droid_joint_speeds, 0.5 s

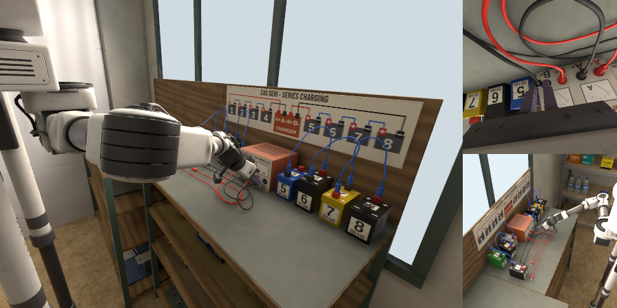R joints 84 98 -104 128 45 -49 -111, 744 -147 64, 71 -4 -71, 6 100 0, 13. Torso joints 658. Base. Camera 236 -636 410, 59 74 -33, 79 -61 4

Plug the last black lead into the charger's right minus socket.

[-0.04, -0.03, -0.05, -0.06, -0.02, 0.09, -0.08, 1.00, 0.000, 0.000, 0.000, 0.000]
